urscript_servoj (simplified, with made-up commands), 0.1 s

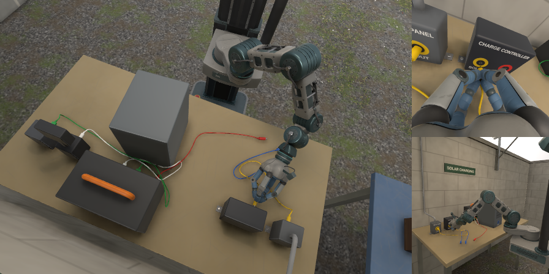R joints -31 -20 45 102 53 -2 162, 710 279 64, 84 -24 -49, -43 -84 -33, 3, tips 0 -8 159, 10 0 160, 0 14 156, -14 0 156. Torso joints 539. Base. Camera 937 54 922, -43 -4 -90, -27 96 9
servoj([-0.5332, -0.3488, 0.7921, 1.7750, 0.9241, -0.0264, 2.8327])
rq_move(250)
set_thumb([0.000, -0.008, 0.159])
set_index([0.010, 0.000, 0.160])
set_middle([0.000, 0.014, 0.156])
set_ring([-0.014, 0.000, 0.156])
set_torso([0.539])
set_base([0.000, 0.000, 0.0000])

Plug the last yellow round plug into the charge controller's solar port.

servoj([-0.5323, -0.3474, 0.7985, 1.7674, 0.9254, -0.0310, 2.8313])
rq_move(255)
set_thumb([0.000, 0.005, 0.152])
set_index([-0.008, 0.000, 0.150])
set_middle([0.000, 0.006, 0.152])
set_ring([-0.006, 0.000, 0.152])
set_base([0.000, 0.000, -0.0002])
